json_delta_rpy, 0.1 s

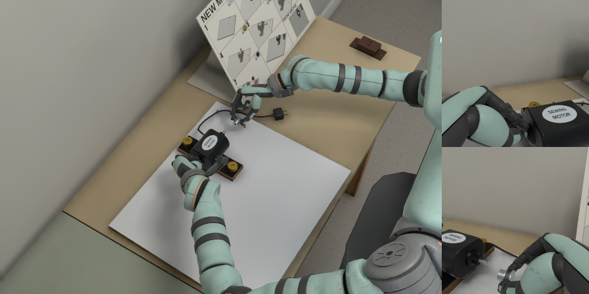R 563 -166 67, 9 69 -72, 100 -5 8, 7, tips 13 26 105, 13 53 105, 6 38 53. L 592 4 74, -1 -71 -70, -100 2 0, 0, tips 12 -35 104, 18 -42 105, 4 -41 105. Base. Camera 142 731 1336, 27 -51 -82, -88 -47 0

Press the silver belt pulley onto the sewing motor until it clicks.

{"right": {"position": {"x": 3.4, "y": 5.0, "z": -0.3}, "rotation": {"roll": 1.1, "pitch": -0.1, "yaw": -0.6}, "grip": 0.00}}
